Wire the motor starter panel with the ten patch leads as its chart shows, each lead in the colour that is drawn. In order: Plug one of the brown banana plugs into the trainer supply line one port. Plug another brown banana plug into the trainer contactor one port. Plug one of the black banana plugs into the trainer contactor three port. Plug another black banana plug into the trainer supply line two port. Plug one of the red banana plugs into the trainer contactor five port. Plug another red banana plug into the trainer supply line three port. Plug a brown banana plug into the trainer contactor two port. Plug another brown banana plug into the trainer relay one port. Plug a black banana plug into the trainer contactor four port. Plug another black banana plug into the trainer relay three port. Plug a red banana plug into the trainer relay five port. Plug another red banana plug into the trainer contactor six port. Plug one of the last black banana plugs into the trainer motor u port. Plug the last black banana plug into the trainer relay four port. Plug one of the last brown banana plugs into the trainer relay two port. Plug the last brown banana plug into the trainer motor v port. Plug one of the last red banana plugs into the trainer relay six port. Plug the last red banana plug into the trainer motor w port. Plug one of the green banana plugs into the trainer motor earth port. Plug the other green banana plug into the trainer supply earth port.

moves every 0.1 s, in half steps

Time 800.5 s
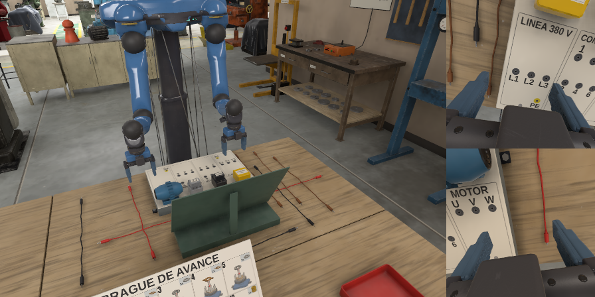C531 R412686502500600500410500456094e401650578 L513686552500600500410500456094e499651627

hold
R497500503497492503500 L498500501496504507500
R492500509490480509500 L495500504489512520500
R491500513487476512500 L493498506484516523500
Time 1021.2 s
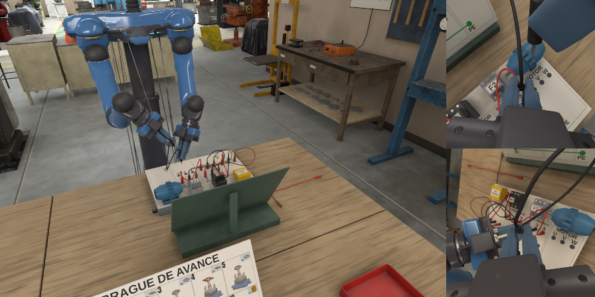C531 R450642492559580512451547427011e382635547 L456662501473583452411497546010e459652599

R477610507498448521500 L514512533535454506500
R478608525505454517500 L512516542535450505500
R477610542505462511500 L507524552532448503500
R477608550495476504500 L497542570525454501500
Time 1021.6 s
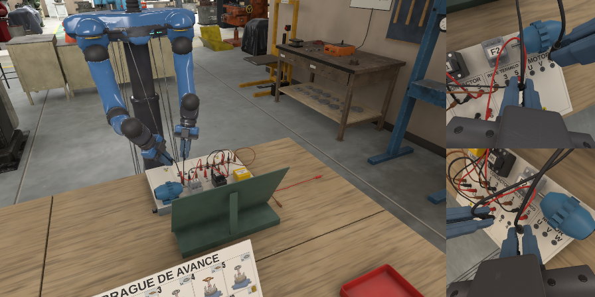C531 R445668499543585530472545415011e383635548 L458667512486593466401487506010e456652599

R481602549482490495500 L488564581516464499500
R487588541469498486500 L481582572499480496500
R491574532459500481500 L483588555481494491500
R492554521455500480500 L487572535469498488500
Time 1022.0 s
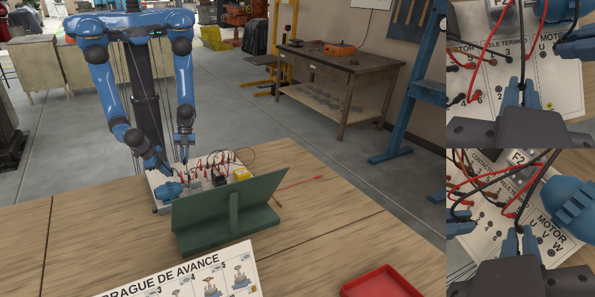C531 R442687507552585509478524405011e374654566 L455685526495591460401491494010e451664618

R494536514455500482500 L493548519463500486500
R495520510463500486500 L497524511466502485500
R494510508472500489500 L498510509473502487500
R495504504484500494500 L499502504484500494500
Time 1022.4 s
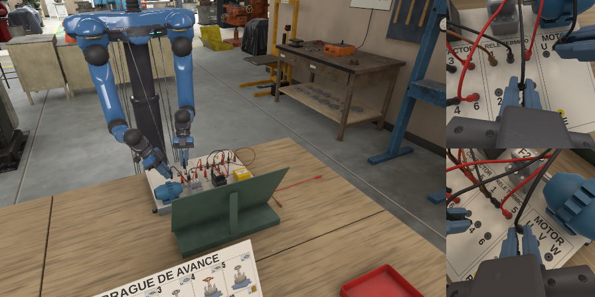C531 R441691509560579488479501402011e366664581 L454690529503580440400500495010e448670638

hold
L500500500500500500500
hold
hold
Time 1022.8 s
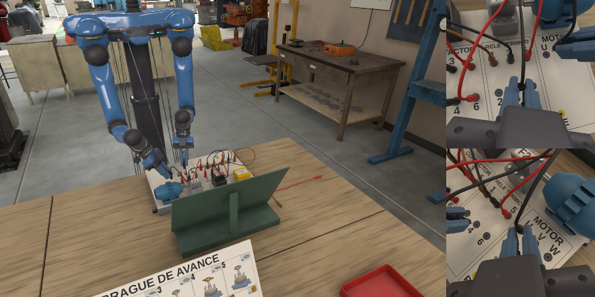C531 R441691509560579487479500402011e366665583 L454690528503580439400500495010e448670639

hold
hold
R498498501
hold
hold
